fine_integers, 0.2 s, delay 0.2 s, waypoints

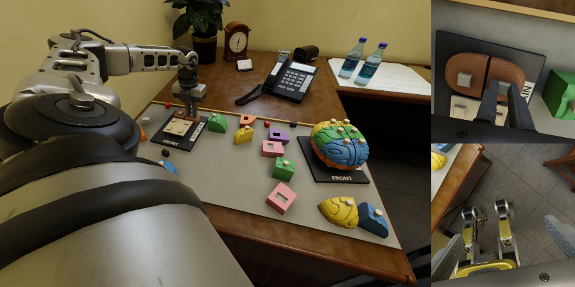R 299 -165 1103, 0 0 -100, 0 -100 0, 110. L 355 598 810, 0 0 -100, 59 -81 0, 15. Base. Head 54 45. Camera 87 66 1231, 41 58 -71, 81 -58 0
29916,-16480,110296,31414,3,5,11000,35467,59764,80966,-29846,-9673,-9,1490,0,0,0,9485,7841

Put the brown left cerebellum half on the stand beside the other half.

29943,-16395,110258,31412,3,1,11000,35444,59768,80929,-29943,-9518,-11,2390,-60,1,0,9477,7842
